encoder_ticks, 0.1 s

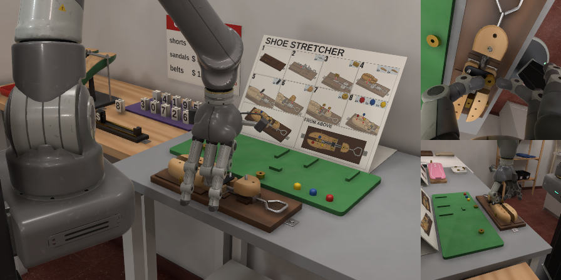R joints -61 20 -60 138 19 41 113, 407 31 51, 0 0 -100, -83 -56 0, 19, tips 0 -23 157, 30 108 170, 0 20 159, -30 107 170. Torso joints 745. Camera -159 -745 547, 53 75 -39, 82 -57 1
1358,2272,1367,3619,2268,2517,3328,19,0,-23,157,30,108,170,0,20,159,-30,107,170,745

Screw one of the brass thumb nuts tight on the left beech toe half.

1430,2241,1449,3618,2210,2496,3099,20,0,-23,158,30,108,169,0,20,160,-30,107,170,745
